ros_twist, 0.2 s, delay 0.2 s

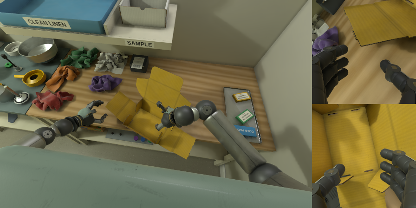R 440 24 125, 30 35 -89, 86 -51 8, 60, tips 0 -42 145, 23 36 147, 0 35 147, -23 36 147. L 472 383 75, 76 -31 -58, -64 -55 -54, 54, tips 0 37 145, 23 -35 147, 0 -34 147, -23 -35 146. Base. Head 8 59. Camera 120 11 813, 51 7 -86, 15 -99 0

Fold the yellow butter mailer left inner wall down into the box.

right_twist: {linear: {x: 0.017, y: 0.036, z: -0.111}, angular: {x: -0.10, y: 0.03, z: -0.10}}
right_gripper: {position: 0.049}
right_thumb: {thumb_x: 0.000, thumb_y: 0.025, thumb_z: -0.002}
right_index: {index_x: 0.000, index_y: -0.017, index_z: -0.002}
right_middle: {middle_x: 0.000, middle_y: -0.019, middle_z: -0.002}
right_ring: {ring_x: 0.000, ring_y: -0.017, ring_z: -0.002}
left_twist: {linear: {x: -0.001, y: 0.000, z: 0.001}, angular: {x: 0.00, y: 0.00, z: 0.00}}
left_gripper: {position: 0.054}
left_thumb: {thumb_x: 0.000, thumb_y: 0.000, thumb_z: 0.000}
left_index: {index_x: 0.000, index_y: 0.000, index_z: 0.000}
left_middle: {middle_x: 0.000, middle_y: 0.000, middle_z: 0.000}
left_ring: {ring_x: 0.000, ring_y: 0.000, ring_z: 0.000}
cmd_vel: {linear: {x: 0.000, y: 0.000}, angular: {z: 0.00}}
head: {pan: 0.00, tilt: 0.00}
